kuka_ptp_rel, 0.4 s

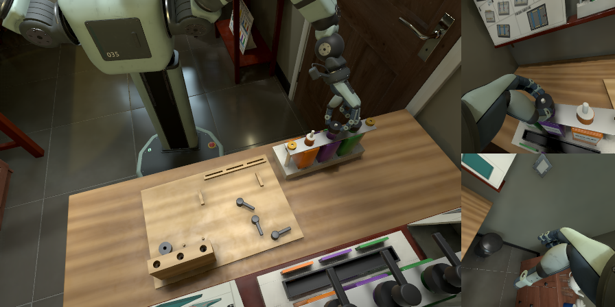R joints 169 36 40 88 78 -27 -37, 476 -329 1239, 1 1 -100, 96 -29 0, 81, tips 13 -10 103, 18 89 104, 3 90 105, -11 90 102. L joints 151 31 -67 108 -45 7 8, 382 580 964, 39 -26 -89, -60 -80 -2, 28, tips 13 -18 104, 20 -59 105, 6 -58 105, -9 -36 47. Torso joints 697. Base. Camera 813 277 1536, -54 1 -84, 7 100 -3

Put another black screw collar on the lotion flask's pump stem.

L: PTP_REL {A1 -0.13, A2 0.23, A3 0.11, A4 -0.09, A5 0.03, A6 0.12, A7 -0.09}
L: GRIP(12.5)
